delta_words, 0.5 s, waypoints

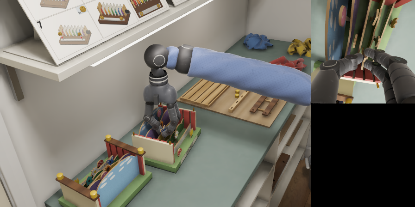R -25 669 922, 1 100 -5, 96 -3 -28, 0, tips 0 -11 176, 15 12 178, -15 9 178. Base. Camera 1595, -4 52 85, 100 7 0

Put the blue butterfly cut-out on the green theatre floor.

R down 2 near 1 tipaway 0t500506498i500495498m500496498 B500500500
